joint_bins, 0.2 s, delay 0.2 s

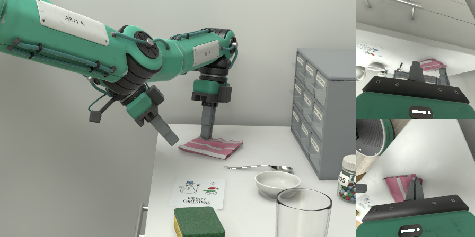R joints 67 1 -42 29 38 -102 90, 763 -157 21, -20 -8 -98, 93 30 -22, 2. L joints 83 2 -109 86 -135 47 -114, 614 -193 47, 48 -43 -76, 67 74 0, 0. Torso joints 625. Camera -222 -1051 440, 68 68 -28, 71 -70 2

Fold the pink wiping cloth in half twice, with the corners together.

124 133 130 143 128 126 132 29 128 128 128 128 128 128 128 1 128
